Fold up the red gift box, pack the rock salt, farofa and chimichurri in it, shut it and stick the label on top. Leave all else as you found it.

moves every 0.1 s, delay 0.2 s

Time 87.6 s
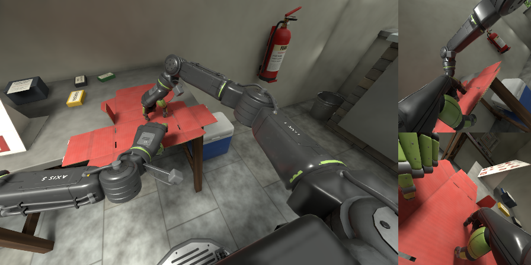C546 R454602372496600509405499468033t513514625i515580627m506544569r490540561l479539555e535563334 L468595335500581558483558420035t517490624i515423625m506457575r490460566l479461559e389565270

Rt502489500i500511500 L488494532498503510500m500500497r500500497l501499497
Rt503490499i501508499r499502500l500501500 L489502532499504510500t498501501i498487504m500500503r500500502l500500502
Rt503491500m500500502r499501502l500500502 L489507529500503510500t495507502i498481505m500500502r500500502l500501503e504492504
Rt504493500i501504500m500500503r500500503l500499503 L491510521500502507500t492508502i498483504m500500502r500499503
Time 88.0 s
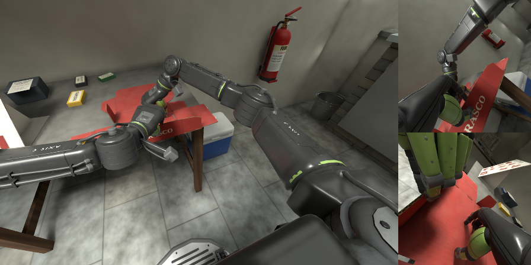C546 R454602372497600509405500468039t512510625i514586627m506544566r491541558l479540553e535563334 L464589346491583555471551419007t520472623i517445620m506457571r490460563l479461556e390555271

Ri500503500m500500504r500499503 L493505510499502504500t492506500i499496500m500500501r500500502
Rt505493500m500500503r500499503l500499502 L494491499497502503500t493504500i500501500
Rm500500503l500500502 L493477490496503503500t495503500
Ri500502500r500500502 L492470484494503502500
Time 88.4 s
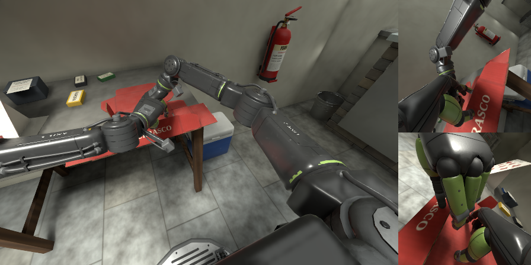C546 R453602372497600509405500467047t510505625i515592626m506544569r490541562l478540556e535563334 L460591354484583554463546419024t515480625i515426625m506457574r490460566l479461559e391550272

Rt504494500 L485473477491501500500t498501500i500499500e487470480
Rm500500501r500500501l501500501 L472483464488496497500t501499500e478475468
L461492454486491494500t503499500i500498500e472484458
Rm500500501r500500501 L458498450485489492500e472491453
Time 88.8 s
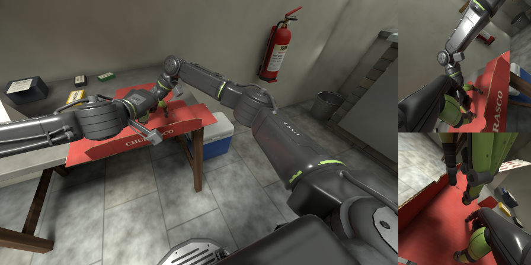C546 R453602372497600509405500467049t511505625i515594626m506544571r490540564l478540557e535563333 L456581347484587547460538417026t511483625i515427626m506457574r490460566l479462559e387541267

L458501450485489492500t503500500i500498500
Rt505495500i501500500 L458506451485487491500
Rt505496500i501499500m500500499r500500499 L459510451486486491500t501502500i500498500
Rl500500499 L460513450486485490500
